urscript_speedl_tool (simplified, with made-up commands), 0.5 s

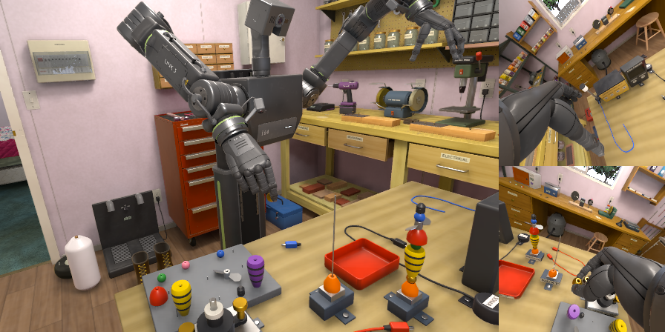R 26 211 490, 32 94 10, 29 0 -96, 4, tips 13 27 104, 13 50 105, 6 37 53, -8 35 48, -18 34 44. L 474 -6 817, 0 100 0, -66 0 75, 81, tips 13 10 103, 18 -89 104, 3 -90 105, -11 -90 102, -24 -88 86. Base. Camera 419, -2 31 95, 100 5 0

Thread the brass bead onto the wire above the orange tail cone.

right: speedl(in_tool([0.124, 0.098, -0.008, -0.01, 0.01, 0.05]), a=5)
right: rq_move(255)
right: set_thumb([0.000, 0.000, 0.000])
right: set_index([0.000, 0.000, 0.000])
right: set_middle([0.000, 0.000, 0.000])
right: set_ring([0.000, 0.000, 0.000])
right: set_little([0.000, 0.000, 0.000])
left: speedl(in_tool([0.000, 0.000, 0.000, 0.00, 0.00, 0.00]), a=5)
left: rq_move(0)
left: set_thumb([0.000, 0.000, 0.000])
left: set_index([0.000, 0.000, 0.000])
left: set_middle([0.000, 0.000, 0.000])
left: set_ring([0.000, 0.000, 0.000])
left: set_little([0.000, 0.000, 0.000])
set_base([0.000, 0.000, 0.000])
